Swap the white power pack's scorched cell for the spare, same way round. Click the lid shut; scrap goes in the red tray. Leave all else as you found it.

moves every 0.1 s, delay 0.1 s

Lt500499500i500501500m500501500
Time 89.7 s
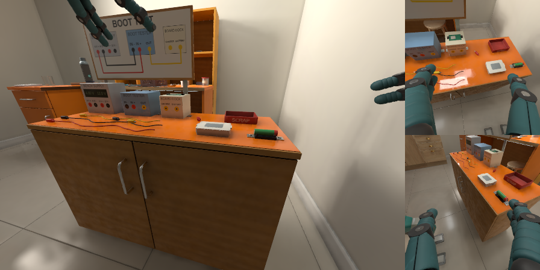C523 R560507291430547554560497580126t500425646i512574647m488574647e606535209 L455478340536566566589497454126t500575645i512426647m488426647e371477288

R499501502499501500500 L500501501500501501500t500497501i500503501m500503501
R498501504498502500500 L501502501499502502500t500490503i500507502m500507502
R496502509496505501500 L503504503498504504500t500495501i500504501m500504501
R494504514494508502500 L504506505497507507500t500485504i500512503m500512503
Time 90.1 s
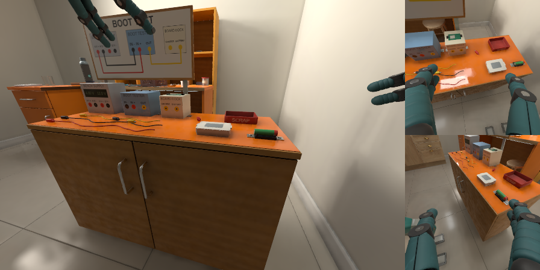C523 R559508293432548555563500578126t500425646i512574647m488574647e607535211 L456479341536568563587499451120t500568647i512431648m488431648e371476289

R491506519492511502500 L505508506495509510500t500502499i500499499m500499499
R489507523490513502500 L506509507494511511500t500491501i500507501m500507501
R487507524489514501500 L507510508495512511500t500505497i500497498m500497498
R485507525489514500500 L508511508495513511500t500496500i500503500m500503500
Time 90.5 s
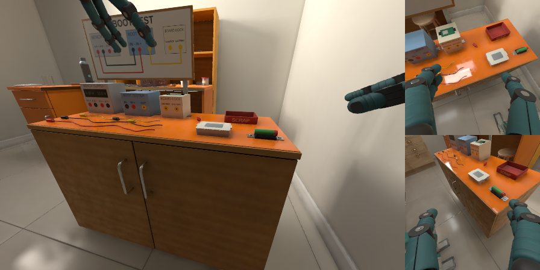C523 R555510301440553559574510566126t500425646i512574647m488574647e607535217 L458483343534577554579507439109t500562648i512436649m488436649e372468291

R483507525490514500500e491499537 L509511508495514510500t500487501i500511501m500511501
R481508524490514499500 L510511509494514509500t500498500i500500499m500500499
R479509524490515498500 L511512509494515508500t500491500i500506501m500506501
R477509525491515497500 L513512509495516507500t500508497i500494498m500494498
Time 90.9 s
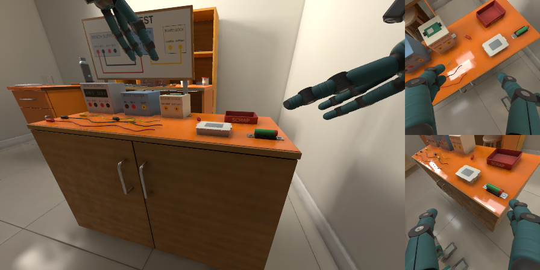C523 R546515313455565561588519544126t500425646i512574647m488574647e602533238 L463489347532587538561512422099t500557648i512440648m488440648e377451294

R474510525492515496500 L514513510495516506500t500497499i500503500m500503500
R472510525494515495500 L515514510495516505500t500506498i500498498m500498498
R470510524496515493500 L517515510495516504500t500502499i500501499m500501499
R468511523499515492500 L518515511496517503500t500498499i500499499m500499499
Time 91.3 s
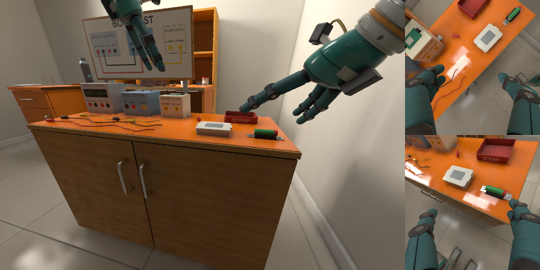C523 R535519324474574563596515522126t500425646i512574647m488574647e590530256 L469495350531592523539509408102t500559646i512440647m488440647e389433296

R467511522502515492500 L520517511496518501500t500486500i500507501m500507501
R466511521504514491500 L522518511496518499500t500496500i500502500m500502500
R466511519507513491500e467494520 L523520511497517498500t500490501i500510501m500510501
R467511516510511492500e471496514 L524522511498517497500t500505499i500501499m500501499
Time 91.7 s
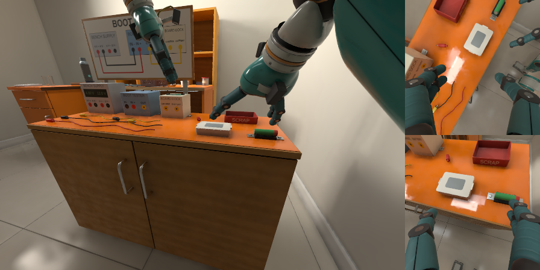C523 R521524334498572569600502501126t500425646i512574647m488574647e574528267 L478503355535593508514504401088t500551647i512445648m488445648e403428304

R469510514512510493500e473499509 L525524510498518496500t500505499i500499499m500499499
R471510512514509494500e472503503 L526525510498517495500t500495500i500505500m500505500
R473509510514507495500e471508496 L526525509498516495500t500501500i500500499m500500499e521524522
R477508508512506496500e471511491 L523524508499514495500t500491500i500507500m500507500e515529520
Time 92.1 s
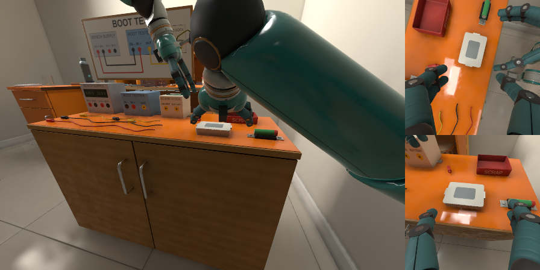C523 R508528339515557581599493487126t500425646i512574647m488574647e562529268 L490514359542591495489500401084t500550646i512449647m488449647e414435314

R482505506510504497500e477510490 L517519506499510495500t500505499i500498499m500498499e510525515
R488504504507502498500e484508491 L512512504500506496500e506517509
R494502501504501499500e492505495 L507507502500504498500i500496500m500496500
Re497502498
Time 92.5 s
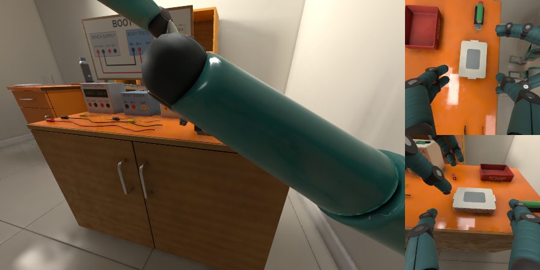C523 R503530341520547586598491481126t500425646i512574647m488574647e554533265 L496520361545589489477500403089t500554646i512447646m488447646e418443319

R500500500
hold
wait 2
R499500500 L499500499
R497500499 L496500499500499500500 B501500497
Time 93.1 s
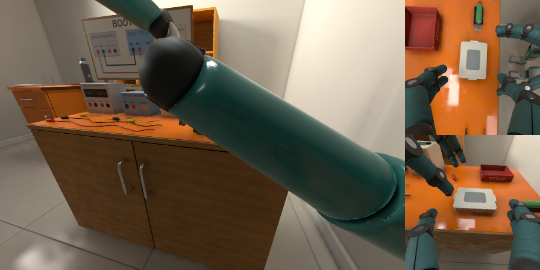C523 R503530341520547586598491481126t500425646i512574647m488574647e554533265 L496520361545588489477500403091t500555645i512446647m488446647e418443319

R495500499500499500500 L493500499 B502501494
R493500498500498500500 L491500498500498500500 B503501492
R490500497500498499500 L489500496500498500500 B503501490
R488500496500497500500 L486500495500497500500 B504501488
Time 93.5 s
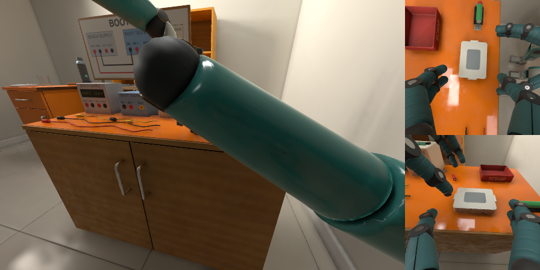C523 R503527338519547586598491483126t500425646i512574647m488574647e555530262 L495517357546588490479500402091t500555645i512446647m488446647e417439315

R486500496500497500500 L484500494500497500500 B505502485
R484501495500497500500 L482500495500497500500 B506502483
R483500494500496500500 L480500494500496500500 B506502481
R483500493500496500500e494498501 L479500492500496500500 B507502480
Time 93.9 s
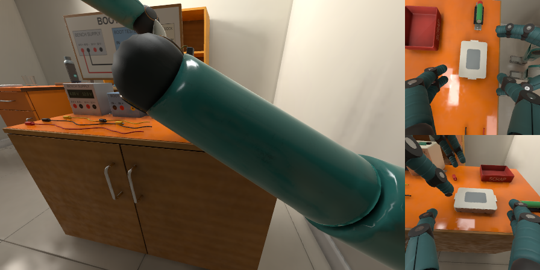C523 R497527337516547587599491487126t500425646i512574647m488574647e552530262 L489516356546588492483500401091t500555645i512446647m488446647e410439313

R481500492500495500500e493497502 L478500491500496500500 B507502479
R480500492500495500500e491498500 L477500491500496500500 B507502478
R479500491500495500500e490499499 L476500489500495500500 B508502477
R479500491500495500500e490499499 L476500489500495500500 B508502477
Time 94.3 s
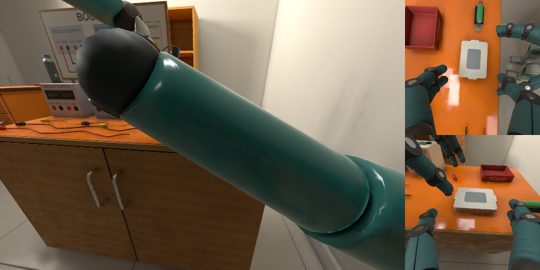C522 R490527335509547588599491494126t500425646i512574647m488574647e550529264 L480517353547588496490501400091t500555645i512446647m488446647e401440309

R480501491500496500500e490500499 L476501489499496500500 B508503477
R481500490500496500500e490500499 L476500488499496500500 B507503477
R480500490500495500500e491499498 L477500488500495500500 B507502477
R481500490500495500500e492499498 L479500488500495500500 B507502478
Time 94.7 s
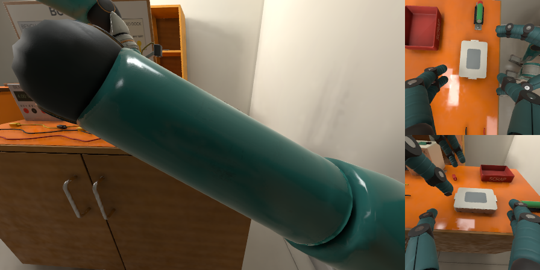C521 R481525332505547588600491499126t500425646i512574647m488574647e545526263 L470514350547588498496500400091t500555645i512446647m488446647e389441303

R483500490500496500500e492499498 L480500489500496501500 B507502479
R484500491500496500500 L481500489499497501500 B507502481
R486500491500496500500 L483500490499497500500 B506502482
R488500492500497500500 L486500491500497500500 B505502484
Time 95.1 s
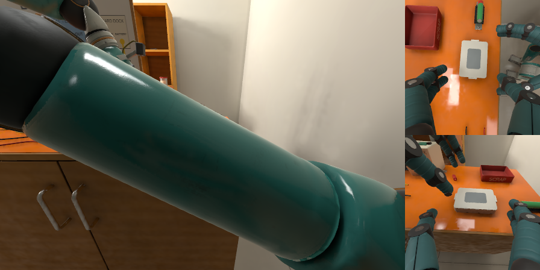C522 R471526328499547588599491506126t500425646i512574647m488574647e539528262 L459516345547588501502500400091t500555645i512446647m488446647e379447295

R489500493500497500500 L487500491500497500500 B505501486
R490500494 L489500493 B504501489
R493500496500498500500 L492500495500498500500 B503501491
R495500496 L494500496 B502501493
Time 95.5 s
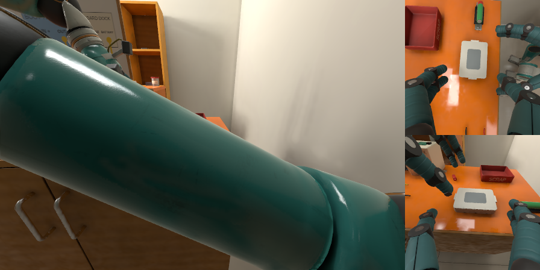C522 R468524326496547588599491510126t500425646i512574647m488574647e538526263 L455514342547588503506500400091t500555645i512446647m488446647e375448290

R497500497 L496500497 B501500496
hold
hold
hold
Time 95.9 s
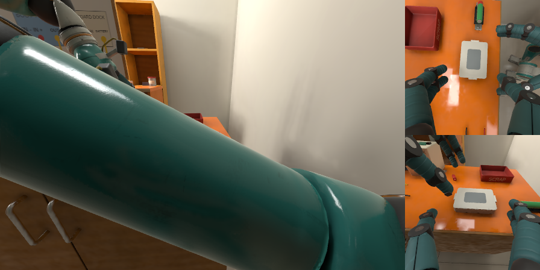C522 R466527323493547588599491513126t500425646i512574647m488574647e538529262 L453517339547588504509500400091t500555645i512446647m488446647e374453284

hold
R501503502501500500500 L503502500500500502500
R501506505502500500500 L506504500500500505500
R502511509504500500500 L510508500499500510500
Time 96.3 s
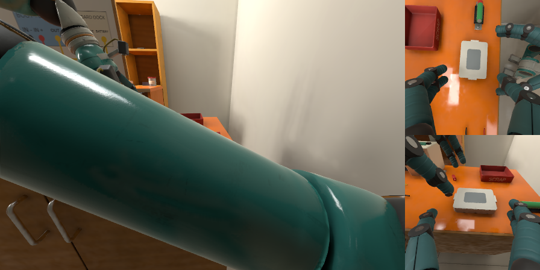C522 R466529324493545589599491512126t500425646i512574647m488574647e539529262 L454518339544590504509500400091t500555645i512446647m488446647e375451287

R502515513506501501500 L514511501499500514500
R503516515507501501500 L517513501499501516500
R502513516507500501500 L518514500498501517500
R500509515506500500500e504498504 L518514500498500517500
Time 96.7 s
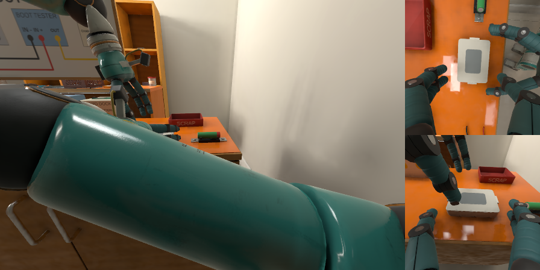C522 R467534330494537593599490510126t500425646i512574647m488574647e542531261 L460523339522598502508500400091t500555645i512446647m488446647e388442300

R498506514505500500500e501496506 L518515501499500516500
R497503514504500501500e499496505 L514516500499500514500
R497502513e497496504 L510517500499500510500
R497501512 L506517501500500505500
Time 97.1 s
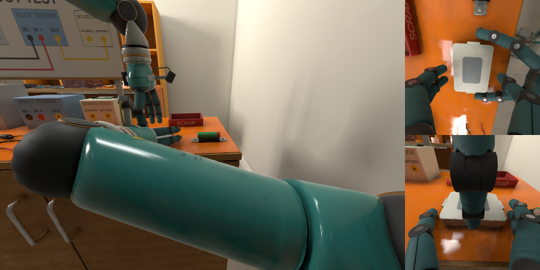C522 R466536336494531595599490509126t500425646i512574647m488574647e541529263 L465529339503600500508500400091t500555645i512446647m488446647e402437309

R497501510 L503518500500500502500
R497500508 L501515500
R498500505500500500500 L500512500
L500507500
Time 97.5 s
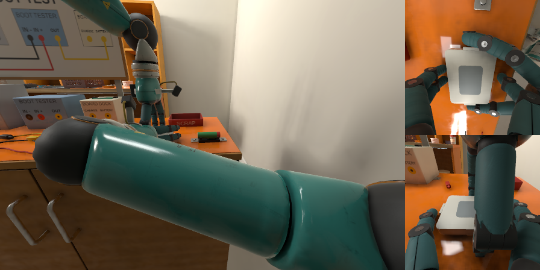C522 R465536340494531595599490509126t500425646i512574647m488574647e540527264 L466537340500600500508500400091t500555645i512446647m488446647e410438313

R500500501 L499504500
hold
hold
hold
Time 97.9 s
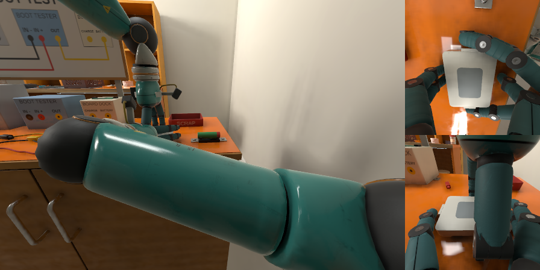C522 R465536340494531595599490509126t500425646i512574647m488574647e539527264 L466537340500600501508501400091t500555645i512446647m488446647e410438313

Rt500508500i500492500
Rt500512500i500488500
Rt500511500i500489500
Rt500509499i500490499
Rt500507499i500489499
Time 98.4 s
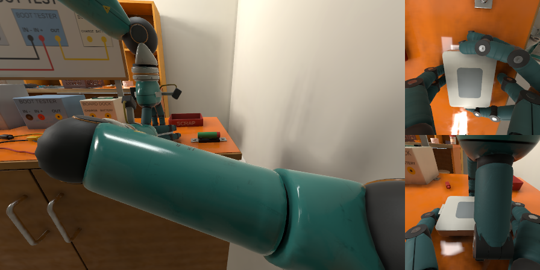C522 R465536340494531595599490509113t500437646i512561647m488574647e540527264 L466537340500600501508501400091t500555645i512446647m488446647e410438313

Rt500505500i500489500
Rt500494500i500500501m500499500
Rt500507503i500493501m500487504
Rt500523502i500482500m500476506
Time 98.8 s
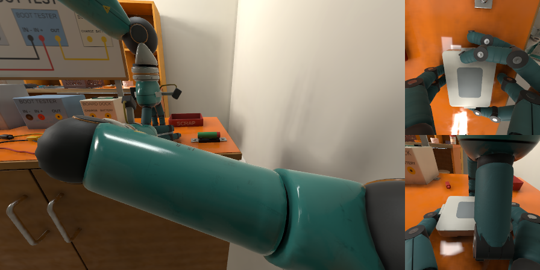C522 R465536340494531595599490509107t500439645i512552647m488575646e540527264 L466537340500600501508501400091t500555645i512446647m488446647e410438313

Rt500537500i500473498m500469506
hold
Rt500539494i500482496m500466501
R500500500t500539493i500491498m500464501
